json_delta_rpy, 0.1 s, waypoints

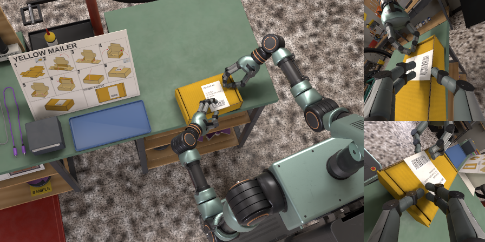R 548 5 923, -10 75 -65, 62 56 55, 1, tips 0 -9 144, 12 10 147, -12 9 147. L 477 98 922, 46 -77 -45, -75 -5 -66, 30, tips 0 22 145, 12 -25 147, -12 -25 147. Base. Camera -38 529 2583, 29 -17 -94, -41 -91 4

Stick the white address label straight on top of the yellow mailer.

{"right": {"position": {"x": -2.0, "y": -1.0, "z": -13.2}, "rotation": {"roll": -0.7, "pitch": 0.7, "yaw": -0.2}, "grip": 0.24, "thumb": {"thumb_x": 0.0, "thumb_y": -28.9, "thumb_z": 7.0}, "index": {"index_x": 0.0, "index_y": -0.4, "index_z": 0.2}, "middle": {"middle_x": 0.0, "middle_y": 0.3, "middle_z": -0.2}}, "left": {"position": {"x": 5.6, "y": 0.2, "z": -0.2}, "rotation": {"roll": 0.2, "pitch": 1.5, "yaw": -0.3}, "grip": 0.24, "thumb": {"thumb_x": 0.0, "thumb_y": 0.4, "thumb_z": -0.5}, "index": {"index_x": 0.0, "index_y": -0.2, "index_z": -0.1}, "middle": {"middle_x": 0.0, "middle_y": -0.1, "middle_z": -0.1}}, "base": {"forward": -0.2, "left": 0.6, "turn_left": 0.0}}
